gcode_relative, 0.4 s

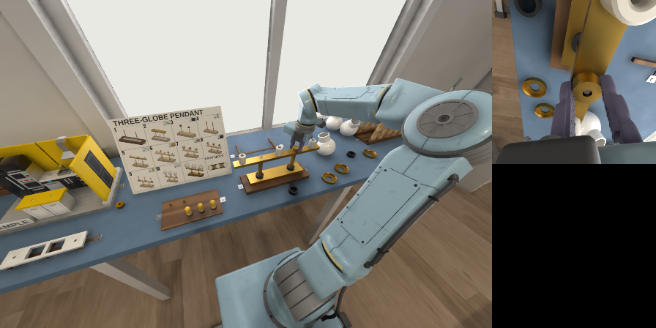R 444 -205 1019, 0 0 -100, 91 42 0, 25. Base. Camera 18 158 1429, 69 -23 -69, -32 -95 0

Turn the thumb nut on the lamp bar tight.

G91 G1 X0.3 Y9.4 Z-0.2 A0.0 B0.1 C-45.7 S8.1
